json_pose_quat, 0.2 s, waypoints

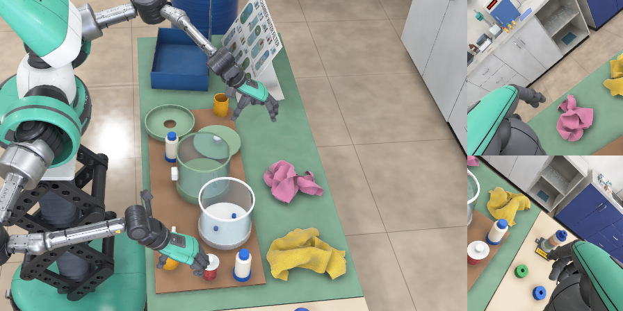R 370 -472 273, -1 -2 -100, 100 -1 -1, 84, tips 15 -12 123, 18 105 124, 5 69 116, -13 76 119, -26 87 108. L 594 -35 362, 0 0 -100, -100 1 0, 96, tips 15 12 123, 23 -106 124, 6 -106 125, -10 -40 67, -21 -39 60. Base. Camera 347 -1291 1536, 11 68 -72, 99 -10 5
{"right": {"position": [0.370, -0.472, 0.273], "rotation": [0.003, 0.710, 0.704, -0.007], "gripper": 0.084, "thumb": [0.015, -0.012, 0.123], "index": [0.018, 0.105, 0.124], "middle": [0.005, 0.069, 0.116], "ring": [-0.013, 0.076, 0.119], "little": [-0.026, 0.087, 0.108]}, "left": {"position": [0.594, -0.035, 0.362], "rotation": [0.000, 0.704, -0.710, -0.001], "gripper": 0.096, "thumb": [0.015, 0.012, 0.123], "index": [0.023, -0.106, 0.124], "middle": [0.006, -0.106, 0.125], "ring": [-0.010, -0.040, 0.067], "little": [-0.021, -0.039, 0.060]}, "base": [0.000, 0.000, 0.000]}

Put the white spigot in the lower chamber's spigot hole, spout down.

{"right": {"gripper": 0.072, "index": [0.015, 0.106, 0.124], "middle": [0.006, 0.043, 0.078], "ring": [-0.010, 0.039, 0.069], "little": [-0.021, 0.038, 0.064]}, "left": {"position": [0.594, -0.035, 0.363], "rotation": [0.000, 0.707, -0.707, 0.000], "ring": [-0.010, -0.040, 0.066], "little": [-0.021, -0.038, 0.060]}}
